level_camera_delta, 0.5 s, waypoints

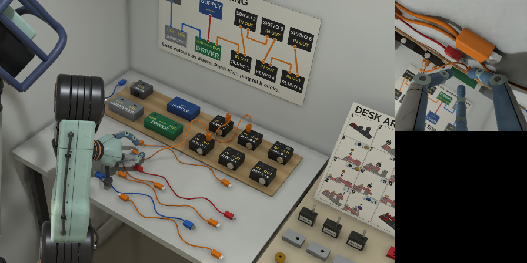R -131 1117 1239, 66 49 57, -69 11 71, 33, tips 0 -25 147, 20 12 146, -21 13 147. Base. Camera 1152, 3 64 77, 100 -5 0

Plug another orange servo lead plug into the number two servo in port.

R500474500500500500504t500500500i504502501m500500500
